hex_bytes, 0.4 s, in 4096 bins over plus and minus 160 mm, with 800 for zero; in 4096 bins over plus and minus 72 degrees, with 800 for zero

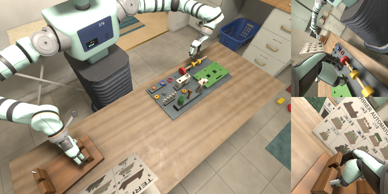R -271 624 137, 0 100 0, 56 0 -83, 42, tips 9 12 104, 19 67 105, 5 67 105. L 276 590 667, 13 98 -16, 80 -1 59, 28, tips 13 -19 105, 20 -59 106, 5 -59 105. Base. Camera 699, -1 84 54, 100 1 0

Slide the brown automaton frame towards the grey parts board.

AC778C7F780080080079481D8038058127FE803800800800800805803800800800A77800800800800800800800800800800800800
